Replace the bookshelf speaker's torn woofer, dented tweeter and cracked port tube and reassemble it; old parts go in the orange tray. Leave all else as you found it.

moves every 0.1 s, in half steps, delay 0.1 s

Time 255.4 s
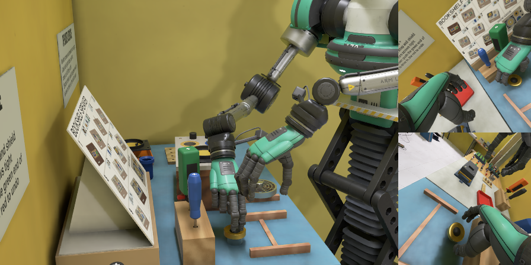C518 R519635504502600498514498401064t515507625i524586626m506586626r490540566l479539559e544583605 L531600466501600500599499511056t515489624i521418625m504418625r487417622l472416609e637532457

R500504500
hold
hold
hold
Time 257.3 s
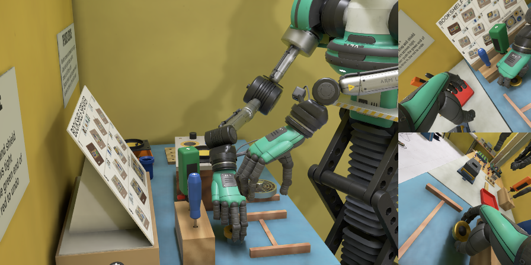C518 R519640503501600498514498401050t515514625i524579626m506580626r490540566l479539559e545584604 L531600466501600500599499511056t515489624i521418625m504418625r487417622l472416609e637532457

Rt502526494i499486497m500488496r500501498l500500498
Rt504539487i498479495m499481493r500500497
Rt502532491i498483496m500485495r500500497l501500497
Rt501523495i498487498m500490498r500500497
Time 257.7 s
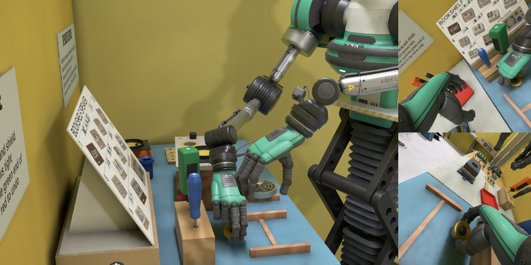C518 R519640503501600498514498401043t515518624i524577625m506577625r490540564l479539558e545584604 L531600466501600500599499511056t515489624i521418625m504418625r487417622l472416609e637532457

Rt501515497i499491499m500494499r500500497l501501498
Rt501510498i499494499m500496499r500500497l500500498
Rt501506499i500495499m500497499r500500497l500500498
Rt500504500i500496500m500498500l500500498
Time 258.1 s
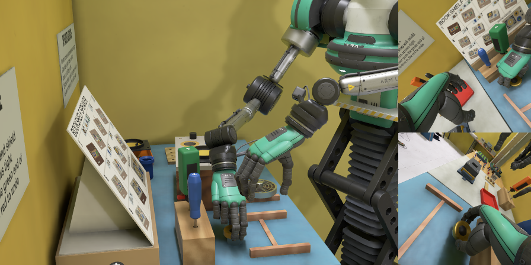C518 R519640503501600498514498401045t515517624i524577625m506577625r490540560l479540555e545584604 L531600466501600500599499511056t515489624i521418625m504418625r487417622l472416609e637532457

Rt500503500i500497500m500499500r500501498l500501498
hold
R501498499i499498500r500502500l500501500
Rt500506499i499495499m500497499
Rt500507499
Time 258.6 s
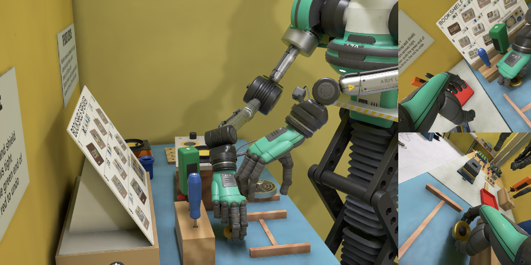C518 R519640503501600498514498401046t515516624i524577625m506578625r490541558l479540553e545584604 L531600466501600500599499511056t515489624i521418625m504418625r487417622l472416609e637532457

Rt500508499i500494499m501496499r499500499
Rt501510499r499501499l500500499
Rt501517497i499491499m500493499
Rt502523495i498488498m499490498r500501499
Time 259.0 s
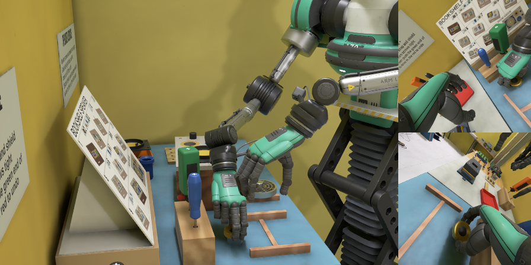C518 R519640503501600498514498401045t515516624i524576625m507577625r490542558l478541553e545584604 L531600466501600500599499511056t515489624i521418625m504418625r487417622l472416609e637532457

Rr500500499l500501499
Rt502520496m500491498
Rt501517497i499490498m500492498r500500499
Rt501515498i499490499m501493499
Rt501514498i499491499m500494499
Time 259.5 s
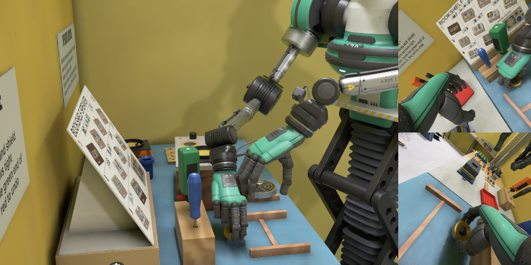C518 R519640503501600498514498401044t515517624i524576625m506577625r490543557l478542551e545584604 L531600466501600500599499511056t515489624i521418625m504418625r487417622l472416609e637532457

R501488501t501517497m500492498
R501468501t501518497i499490498
R500446503
R499428504500502500500
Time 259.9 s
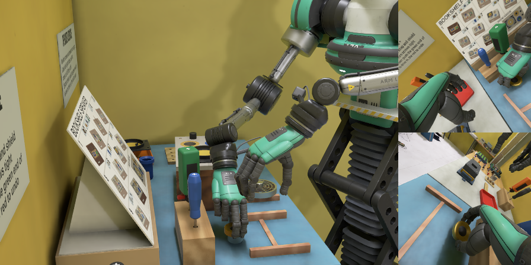C518 R520638503501600498514498401044t514517624i524576625m506576625r490543557l478542551e545584605 L531600466501600500599499511056t515489624i521418625m504418625r487417622l472416609e637532457

R500416508
R501410513500504500500
R501410521501506499500
R503412531500508497500
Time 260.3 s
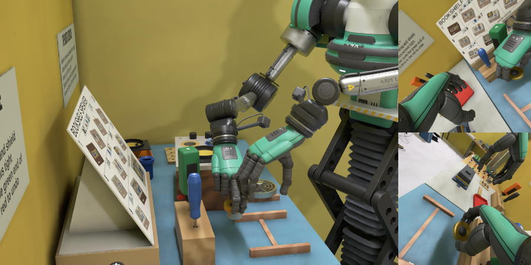C518 R519622505501600497513497401044t514517624i524576625m506576625r490543557l478542551e542582608 L531600466501600500599499511056t515489624i521418625m504418625r487417622l472416609e637532457

R502418548499512499500
R504430569500518500500
R502450591501522499500
R501472603501526499500
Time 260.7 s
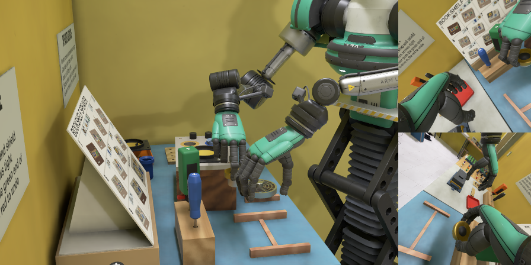C518 R520604517500600497503497400044t514517624i524576625m506576625r490543557l478542551e539582621 L531600466501600500599499511056t515489624i521418625m504418625r487417622l472416609e637532457

R498488609501528499500
R492496612501528499500
R484498612501528499500t502519497r500501499
R475498609501528499500
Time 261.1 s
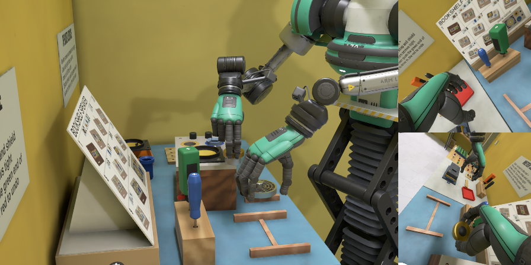C518 R520601536500600497486497401044t514517624i524576625m506576625r490543557l478542551e542583637 L531600466501600500599499511056t515489624i521418625m504418625r487417622l472416609e637532457

R467498606501528499500e530478596
R457498604500530500500e532474589
R450498600501530501500e531470579
R443498596503528500500e526468569
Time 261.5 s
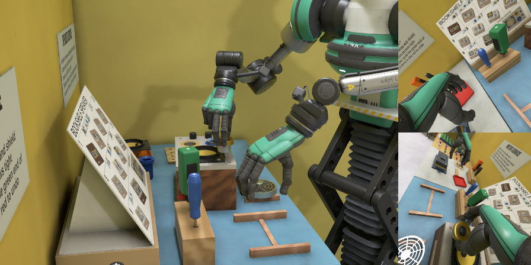C518 R514600558500600497466497406044t515517624i524576625m506576625r490544556l478542551e549579657 L531600466501600500599499511056t515489624i521418625m504418625r487417622l472416609e637532457

R436496591501528499500e525470554
R430498589501528499500e524476544
R433504583500526500500e524484533
R436512577501524501500
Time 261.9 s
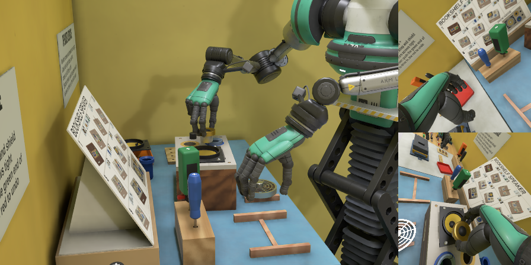C518 R501600577500600498448498415044t515517624i524576625m506576625r490544556l478542551e555573669 L531600466501600500599499511056t515489624i521418625m504418625r487417622l472416609e637532457

R450518560501520501500
R470524535503512500500
R487522515
R496514504
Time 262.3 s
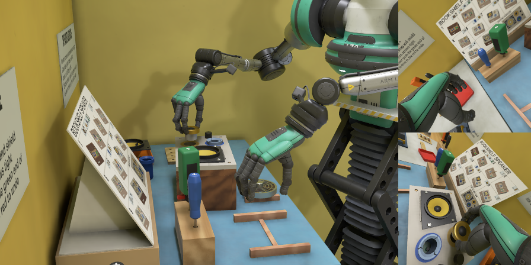C518 R491604590500600498437498423044t515517624i524576625m506576625r490544556l478542551e559572673 L531600466501600500599499511056t515489624i521418625m504418625r487417622l472416609e637532457

hold
hold
hold
hold
hold
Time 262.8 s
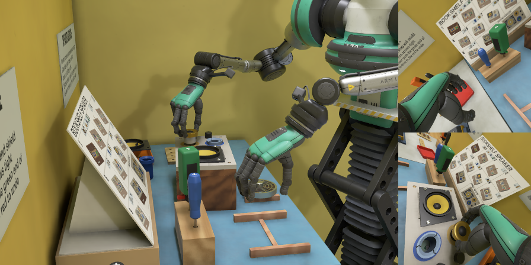C518 R491606590500600499436499423044t515517624i524576625m506576625r490544556l478542551e559572673 L531600466501600500599499511056t515489624i521418625m504418625r487417622l472416609e637532457

hold
R500508503499502501500
R499516504
R500522503
R500522500
R500524500
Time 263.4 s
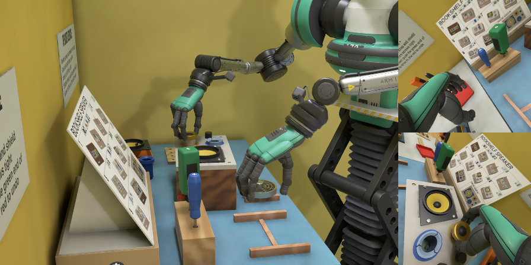C518 R490609591499600498436498423044t515517624i524576625m506576625r490544556l478542551e561573673 L531600466501600500599499511056t515489624i521418625m504418625r487417622l472416609e637532457

R500520500 L500500500
R500512500
hold
hold
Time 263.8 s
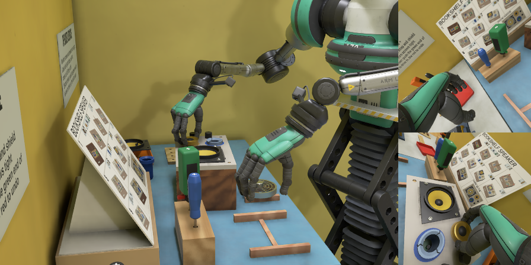C518 R490612591499600498436498423044t515517624i524576625m506576625r490544556l478542551e561574672 L531600466501600500599499511056t515489624i521418625m504418625r487417622l472416609e637532457

hold
R500504500499526499500
R500504500499552499500
R500504500500578500500
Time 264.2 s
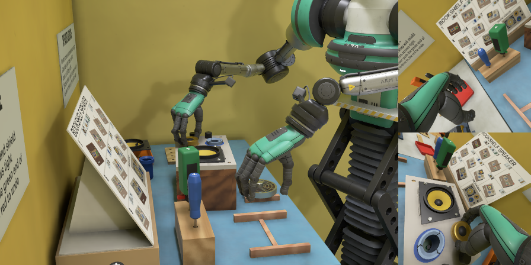C518 R490612591499600498431498427044t515517624i524576625m506576625r490544556l478542551e562575672 L531600466501600500599499511056t515489624i521418625m504418625r487417622l472416609e637532457

R497504500500592500500
R497504500500600500500
R497504500500602500500
R497504500500604500500
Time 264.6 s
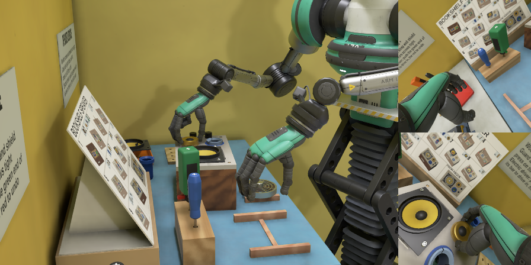C518 R490612591500600498402499479044t514516624i524575625m506576625r490544556l478542551e567585661 L531600466501600500599499511056t515489624i521418625m504418625r487417622l472416609e637532457

R499504501500602500500t503519497m500494499
R497504503500602500500
R499504501501596501500
R499504501501564501500
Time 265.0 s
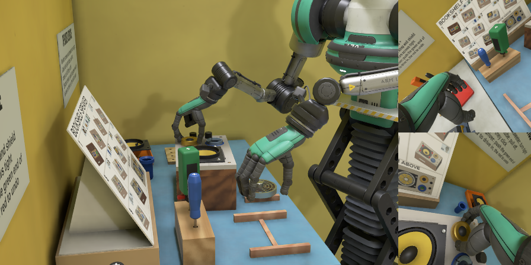C518 R490613592499600497417501555044t515516624i524575625m506576625r490544556l478542551e565595635 L531600466501600500599499511056t515489624i521418625m504418625r487417622l472416609e637532457

hold
R499504501501506499500
hold
hold
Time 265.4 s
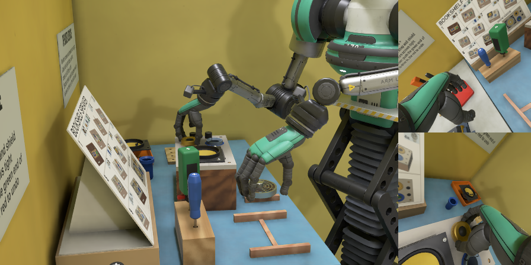C518 R490613592499600498429501570044t514516624i524575625m506576625r490544556l478542551e564595632 L531600466501600500599499511056t515489624i521418625m504418625r487417622l472416609e637532457

Rt502514498i499493499m500495499
R499502501t501505500i500498500m500498500
R499496501t500499500i500501500m500501500
R497490503501500501500t500499500i500501500m500501500
R493476507508500509500t500499500i500502500m500502500
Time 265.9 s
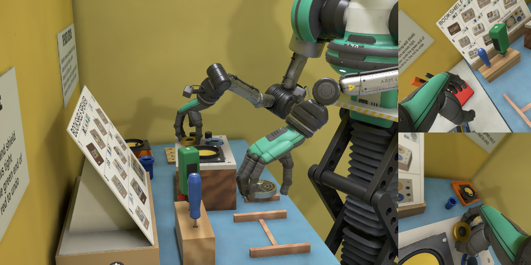C518 R490613592500600498429501570047t514514625i524576625m506577625r490544556l478542551e564595631 L531600466501600500599499511056t515489624i521418625m504418625r487417622l472416609e637532457

R490468513514502514500t500499500i500503500m500503500
R489476514511502511500t501497500i500506500m500506500r500499501l500499501e497498497
R490496510t501496500i500506500m500506500r500500503l500500503e510504490
R494512506r500499504l500499504e517508489
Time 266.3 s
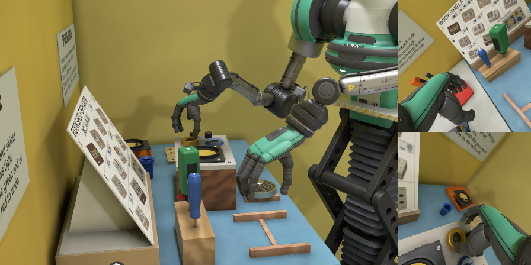C518 R488608595493600505430491571057t515510625i524582625m506582625r490543557l478541552e563595631 L531600466501600500599499511056t515489624i521418625m504418625r487417622l472416609e637532457

R497520500500498500500t500499500r500496505e518508490
R487516490500488500500r500498506l501498504e513506487
R473516484501478499500e503502494
R463516488503472500500t503500500r500501503l501499503
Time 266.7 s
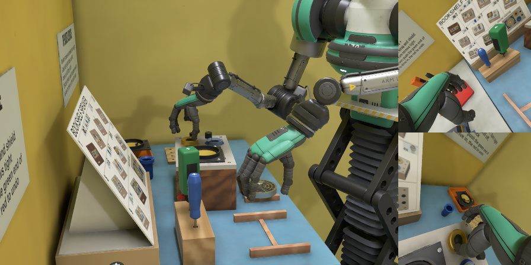C518 R486609594492600504426492567059t513509624i524584625m506584625r490540563l478540557e565596629 L531600466501600500599499511056t515489624i521418625m504418625r487417622l472416609e637532457

R460516497503470500500r500500502
R465516510503470503500
R472516520503470503500t501506500l500500501
R484516527503470503500t498507500
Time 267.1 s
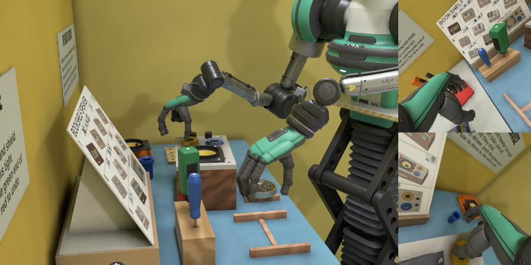C518 R479609593492600502414492551064t519505624i524584625m506584625r490540566l479539559e562595631 L531600465501600500599499511056t515489624i521418625m504418625r487417622l472416609e637532457

R494518528503470503500t495507501
R505516528503470503500t493505501
R517516523501470501500t494502501
R524518513503470500500t493499500
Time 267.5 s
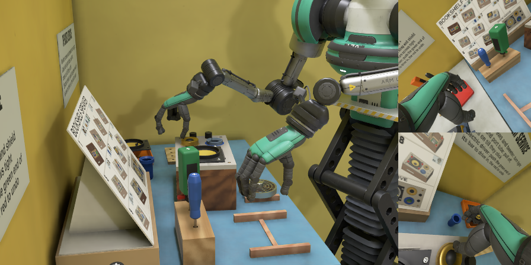C518 R478609598490600500405491530054t518515624i524584625m506584625r490540566l478539559e566594643 L531600466501600500599499511056t515489624i521418625m504418625r487417622l472416609e637532457

R528518503504470501500t493496500
R531518492503468503500t495493500
R530516482501468501500t497491501
R523518472500470500500t500490501
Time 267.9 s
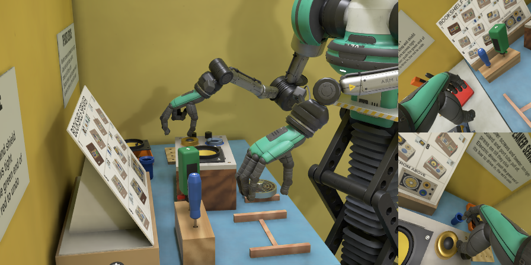C518 R483609597489599499401489512052t511517624i524584625m506584625r490540566l478539559e570593649 L531600466501600500599499511056t515489624i521418625m504418625r487417622l472416609e637532457

R516518465500470500500t501489501
R507518462501470501500t504490501
R497518460501470501500t505491500
R488518465500472500500t506492500
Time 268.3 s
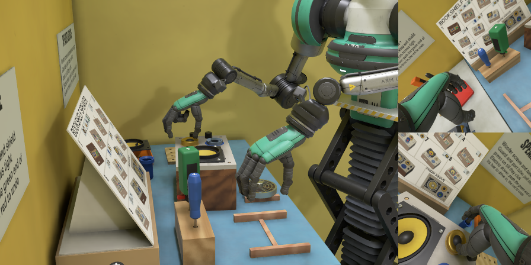C518 R485608589489599497401489488060t511509624i524584625m506584625r490540566l478539559e569591652 L531600466501600500599499511056t515489624i521418625m504418625r487417622l472416609e637532457

R480518472500472500500t506494500
R476518481499470501500t507497501e477484517
R473518490500470503500t506501501e481480524
R475518503499470501500t504504501
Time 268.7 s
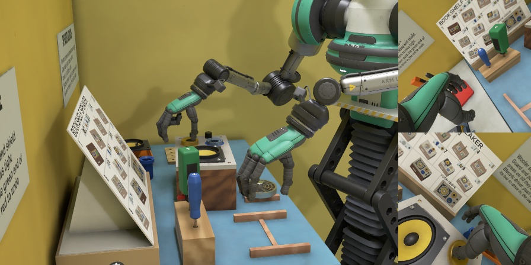C518 R481609584491599496405490471069t516500624i524584625m506584625r490540566l478539559e564589653 L531600466501600500599499511056t515489624i521418625m504418625r487417622l472416609e637532457

R477518511499470501500t501509501
R484518521499470504500t497513501
R494518525499470504500t493514501
R505518528499470504500t491513500
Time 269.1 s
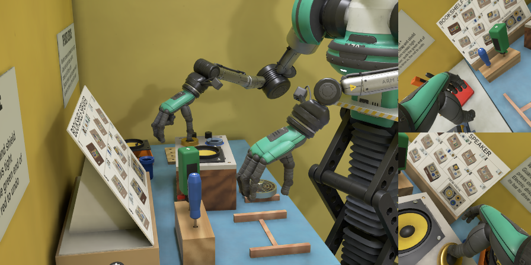C518 R479608586492599493414490450063t527506624i524584625m506584625r490540566l478539559e560583660 L531600465501600500599499511056t515489624i521418625m504418625r487417622l472416609e637532457

R514520526499470504500t489509500
R522520520500470503500t487506500
R528518512500470503500t484501500
R533518502500468503500t484497500
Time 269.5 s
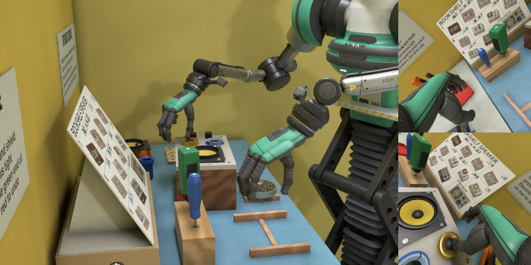C518 R482609589493599492424489436050t522519624i524584625m506584625r490540566l478539559e562579666 L531600466501600500599499511056t515489624i521418625m504418625r487417622l472416609e637532457

R533514496499470501500t486492500
R524504499500480500500t489487500
R517494509t494483501
R515494516504498496500t498481501
